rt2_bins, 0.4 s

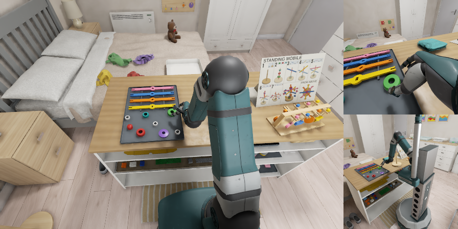R 618 79 839, 44 55 -71, 78 -62 1, 45, tips 15 6 124, 15 88 126, 6 44 74. Base. Head -5 50. Camera 17 166 1520, 64 -6 -77, -10 -100 0

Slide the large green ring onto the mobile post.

0 133 133 118 128 128 130 133 128 128 128 128 128 128 128 128 128 128 128 128 128 128
